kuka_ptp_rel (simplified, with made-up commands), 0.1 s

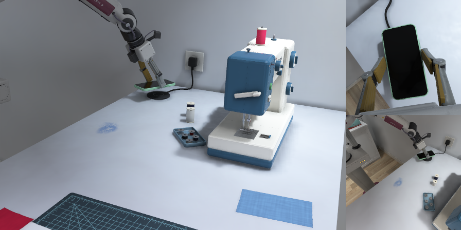R joints -47 56 70 16 27 152, 515 587 832, 22 42 -88, 89 -46 0, 78. Camera 1181 -750 1254, -37 86 -36, 91 41 3

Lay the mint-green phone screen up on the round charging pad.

PTP_REL {A1 -0.28, A2 1.65, A3 -2.11, A4 -0.49, A5 0.39, A6 0.73}
GRIP(69.9)
